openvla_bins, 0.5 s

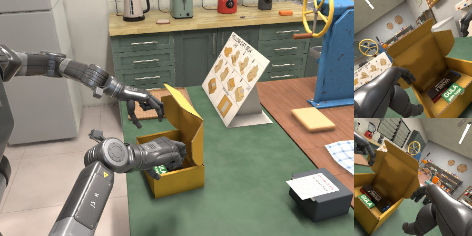R -24 124 870, 29 60 75, 72 -65 24, 60, tips 15 9 124, 24 84 125, 6 85 125, -10 40 66, -21 39 60. L -92 9 1106, 36 86 36, -93 34 12, 60, tips 15 -9 125, 24 -84 125, 6 -84 125, -10 -40 66, -22 -39 58. Base. Camera 688, -3 -87 -49

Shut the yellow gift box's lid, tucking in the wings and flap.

127 127 128 127 128 128 161 128 128 128 128 128 128 128 128 128 128 128 128 128 128 128 102 98 163 125 150 120 160 128 128 128 128 128 128 128 128 128 128 128 128 128 128 129 128 128 128
